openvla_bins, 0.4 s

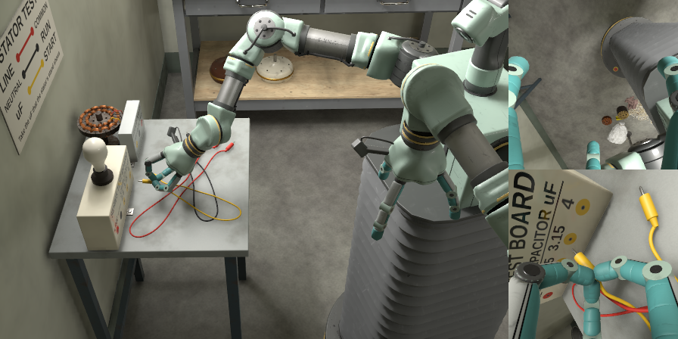R -274 33 1573, -72 57 40, 69 58 43, 2, tips 0 -7 130, 10 4 133, -9 3 133. L 258 61 995, 2 73 69, -29 -65 70, 142, tips 0 82 147, 71 -41 147, -71 -41 147. Base. Camera 1160, -2 -73 -69

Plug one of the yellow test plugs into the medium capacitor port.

125 130 129 139 134 124 0 128 128 128 128 128 128 128 128 128 128 129 128 128 128 128 255 128 128 128 128 128 128 128 128 128 128 128 128
